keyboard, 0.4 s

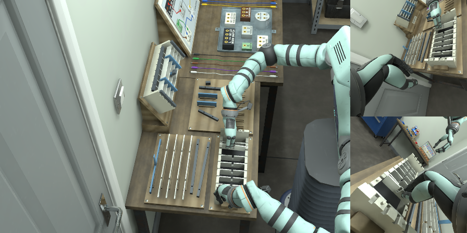R 124 1462 1077, -9 99 -14, -9 -15 -98, 0, tips 14 33 104, 18 42 105, 4 42 105. L 87 1334 752, 0 100 0, 67 0 -74, 18, tips 13 -24 105, 18 -54 105, 4 -55 105. Base. Camera 1523, -5 76 64, 100 6 0

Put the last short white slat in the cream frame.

R> d2 f8 l2
